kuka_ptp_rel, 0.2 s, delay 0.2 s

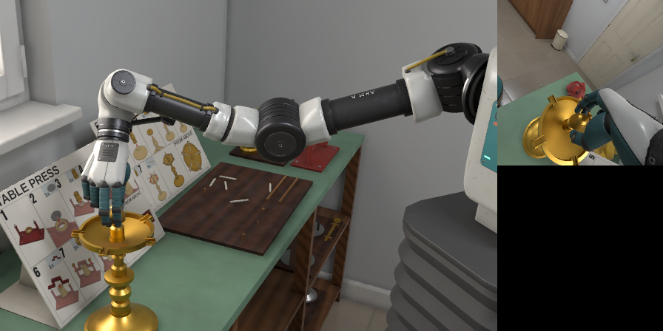R joints 57 31 49 54 -101 -72, 572 -419 267, 0 0 -100, 48 88 0, 32, tips 14 23 124, 24 70 125, 6 71 125, -10 40 66, -22 39 60. Torso joints 443. Base. Camera 811 572 834, -42 -81 -41, -90 44 5

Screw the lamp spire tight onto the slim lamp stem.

PTP_REL {A1 -2.93, A2 0.79, A3 4.79, A4 1.18, A5 1.35, A6 5.20}
GRIP(23.7)
SET_thumb({thumb_x 0.5, thumb_y 2.1, thumb_z 0.0})
SET_index({index_x 0.0, index_y -1.9, index_z 0.0})
SET_middle({middle_x 0.0, middle_y -2.5, middle_z 0.0})
